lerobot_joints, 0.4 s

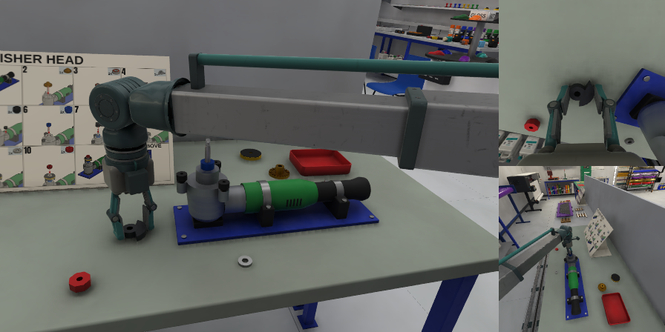R joints 33 85 276 276 0 -85 34, 896 -550 18, 0 0 -100, -92 -39 0, 41. Torso joints 687. Base. Camera 846 -4 403, -25 -86 -44, -97 25 7
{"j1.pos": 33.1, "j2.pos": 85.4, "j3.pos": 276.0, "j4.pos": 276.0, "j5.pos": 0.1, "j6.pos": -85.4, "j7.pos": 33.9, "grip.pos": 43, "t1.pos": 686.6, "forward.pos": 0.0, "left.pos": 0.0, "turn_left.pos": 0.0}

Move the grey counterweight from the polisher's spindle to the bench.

{"j1.pos": 33.1, "j2.pos": 85.2, "j3.pos": 276.3, "j4.pos": 276.3, "j5.pos": 0.1, "j6.pos": -85.1, "j7.pos": 33.9, "grip.pos": 58, "t1.pos": 686.6, "forward.pos": -0.2, "left.pos": 0.0, "turn_left.pos": 0.0}
